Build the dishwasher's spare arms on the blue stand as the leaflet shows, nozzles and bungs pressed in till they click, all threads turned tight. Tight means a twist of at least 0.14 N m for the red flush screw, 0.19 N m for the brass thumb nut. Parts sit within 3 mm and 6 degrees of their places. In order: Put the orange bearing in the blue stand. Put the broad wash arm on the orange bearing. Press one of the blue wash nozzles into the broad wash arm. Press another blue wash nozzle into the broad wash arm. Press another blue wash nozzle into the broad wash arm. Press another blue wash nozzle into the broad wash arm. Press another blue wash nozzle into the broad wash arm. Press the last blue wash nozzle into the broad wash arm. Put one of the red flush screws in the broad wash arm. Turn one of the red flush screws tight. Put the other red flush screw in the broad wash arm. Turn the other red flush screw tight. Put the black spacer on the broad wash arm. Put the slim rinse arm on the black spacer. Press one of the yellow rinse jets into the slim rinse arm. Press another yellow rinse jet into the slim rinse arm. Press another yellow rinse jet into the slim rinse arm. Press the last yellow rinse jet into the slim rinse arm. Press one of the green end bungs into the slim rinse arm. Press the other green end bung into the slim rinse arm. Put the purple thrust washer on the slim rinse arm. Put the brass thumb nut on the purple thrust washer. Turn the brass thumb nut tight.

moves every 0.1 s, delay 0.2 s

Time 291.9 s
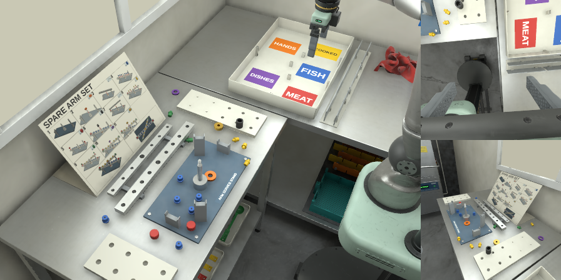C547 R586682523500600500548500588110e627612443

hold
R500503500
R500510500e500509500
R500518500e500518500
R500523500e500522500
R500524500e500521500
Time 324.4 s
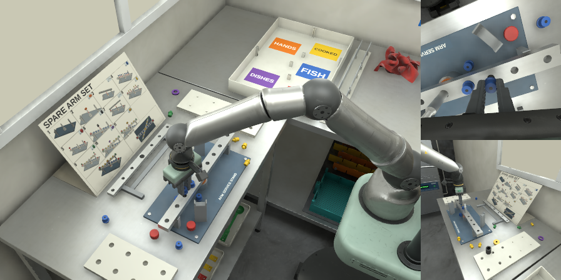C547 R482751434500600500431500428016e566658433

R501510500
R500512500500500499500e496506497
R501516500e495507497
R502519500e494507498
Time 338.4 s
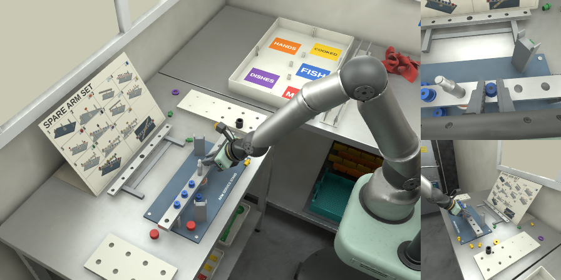C547 R498754467438571534548500588016e586640430

R500500500
hold
R501498499
R507489497
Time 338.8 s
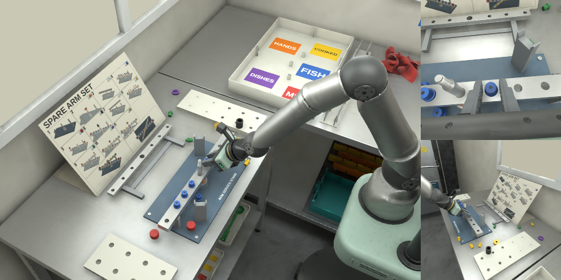C547 R498754467438571534548500588025e586640430

R513479492
R514478487500498502500
R511486482501495504503
R503503475502492506500
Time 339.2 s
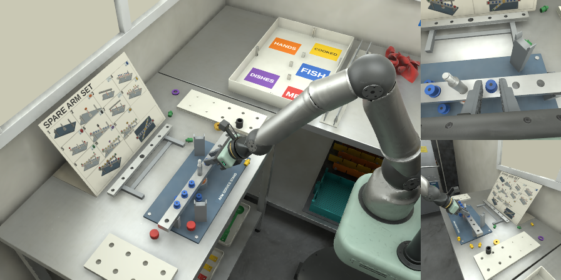C547 R501749465438571534548500588025e591637428

R495518465503490509500
R490529461504489511500
R489531460505489512500
R491527466504491510500
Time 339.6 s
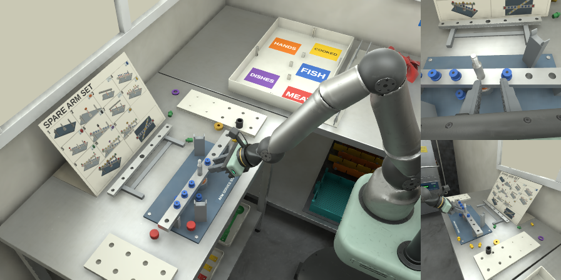C547 R503750454428564529538501592028e593636430

R493520475503493507500
R497510487501496504500
hold
hold
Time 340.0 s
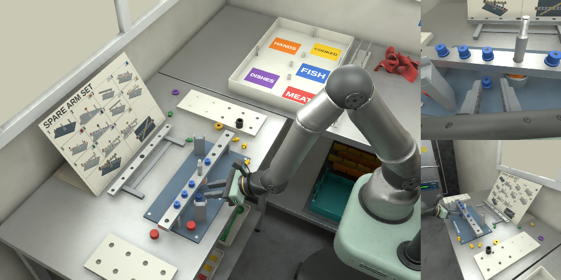C547 R499762438416550521524500597028e577647428

hold
R491506503
R482511505
R482511504
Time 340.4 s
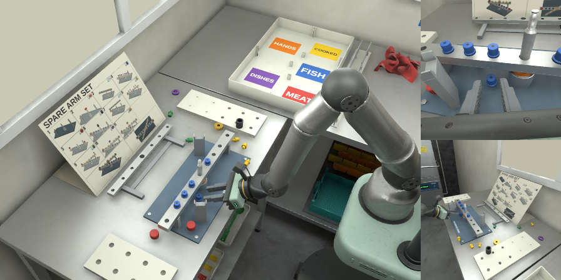C547 R499762438416550520524501597028e577647428

R488507503
R494504502
R497502501
hold
